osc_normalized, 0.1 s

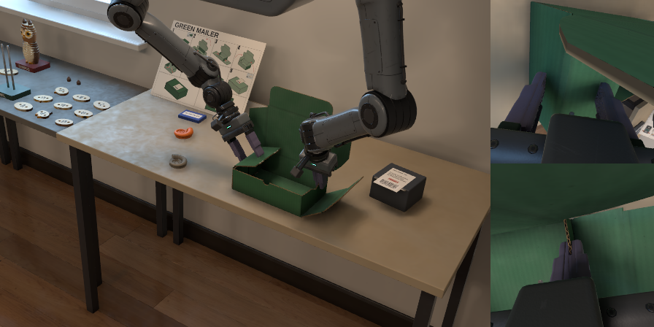R 258 -114 60, 38 -1 -92, -1 -100 0, 2. L 228 109 84, -1 -63 -78, -2 -78 63, 60. Base. Camera -1133 -727 973, 73 46 -50, 55 -83 5

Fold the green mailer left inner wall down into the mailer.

[0.000, 0.000, 0.000, 0.000, 0.000, 0.000, 1.00, -0.002, -0.018, -0.021, 0.203, -0.010, -0.002, -0.27, 0.000, 0.000, 0.000]
